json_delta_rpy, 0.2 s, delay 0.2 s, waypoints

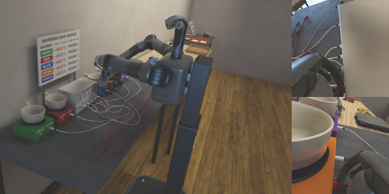R 564 -351 29, 35 -6 -93, -33 -94 -6, 0, tips 15 36 107, 25 56 109, 6 45 64, -14 43 56. L 568 -68 91, 31 -19 -93, 32 -90 29, 0, tips 15 -35 107, 25 -55 109, 6 -45 63, -14 -43 56. Base. Camera -204 1378 827, 25 -88 -41, -94 -33 13

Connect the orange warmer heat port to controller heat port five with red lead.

{"right": {"position": {"x": 0.1, "y": -0.1, "z": -0.2}, "rotation": {"roll": -0.1, "pitch": -0.4, "yaw": -0.3}, "grip": 0.01, "thumb": {"thumb_x": -1.0, "thumb_y": -1.0, "thumb_z": 0.0}, "index": {"index_x": 0.0, "index_y": 1.0, "index_z": 0.0}, "middle": {"middle_x": 0.0, "middle_y": 0.1, "middle_z": 1.3}, "ring": {"ring_x": 0.1, "ring_y": 0.0, "ring_z": -0.1}}, "left": {"position": {"x": 9.6, "y": -0.4, "z": -0.1}, "rotation": {"roll": 0.2, "pitch": 0.0, "yaw": 0.2}, "grip": 0.01, "thumb": {"thumb_x": 8.7, "thumb_y": -22.9, "thumb_z": -14.4}, "index": {"index_x": -2.0, "index_y": 23.0, "index_z": -18.9}, "middle": {"middle_x": 0.0, "middle_y": 0.0, "middle_z": 0.1}, "ring": {"ring_x": -0.1, "ring_y": -0.9, "ring_z": 0.1}}}
